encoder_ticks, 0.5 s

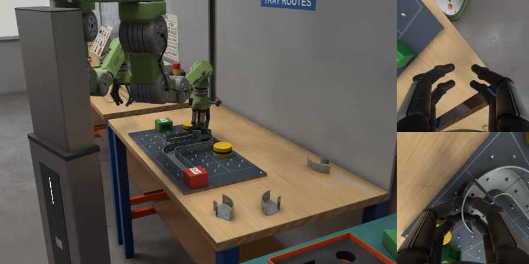R joints -27 10 53 35 137 124 -43, 519 32 873, -3 -1 -100, -88 -47 4, 0, tips 19 -6 145, 18 7 146, -18 7 146, -18 -6 146. L joints 35 -24 75 64 115 153 20, 391 417 946, 0 0 -100, -50 87 0, 30, tips 18 23 146, 18 -23 147, -18 -23 147, -18 23 147. Torso joints 746. Base. Camera -660 -1224 1475, 64 69 -34, 73 -68 -2
1735,2160,2648,2446,3609,3455,1556,0,19,-6,145,18,7,146,-18,7,146,-18,-6,146,2448,1777,2903,2773,3359,3792,2275,30,18,23,146,18,-23,147,-18,-23,147,-18,23,147,746,0,0,2048

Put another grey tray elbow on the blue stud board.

1738,2155,2652,2450,3609,3455,1554,0,18,13,134,18,-23,127,-18,-23,128,-18,23,128,2448,1777,2903,2773,3359,3792,2275,30,18,23,146,18,-23,147,-18,-23,146,-18,23,147,746,0,0,2048
